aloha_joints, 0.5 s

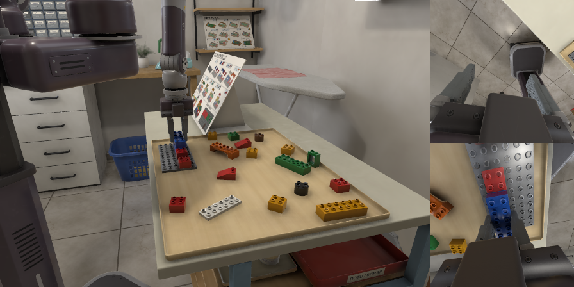R joints -12 43 45 101 -2 -8 149, 319 -133 50, 0 0 -100, -71 71 1, 30. L joints 12 16 18 107 0 40 -28, 410 263 312, -1 0 -100, -27 -96 0, 94. Torso joints 814. Base. Camera -341 -677 362, 79 49 -37, 52 -85 -2
[0.207, 0.271, 0.312, 1.869, -0.001, 0.694, -0.480, 1.00, -0.205, 0.743, 0.779, 1.760, -0.042, -0.139, 2.604, 0.32, 0.814, 0.000, 0.000, 0.000]

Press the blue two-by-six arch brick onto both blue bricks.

[0.205, 0.276, 0.311, 1.863, -0.002, 0.698, -0.478, 1.00, -0.203, 0.784, 0.778, 1.723, -0.033, -0.138, 2.594, 0.20, 0.813, 0.000, 0.000, 0.000]
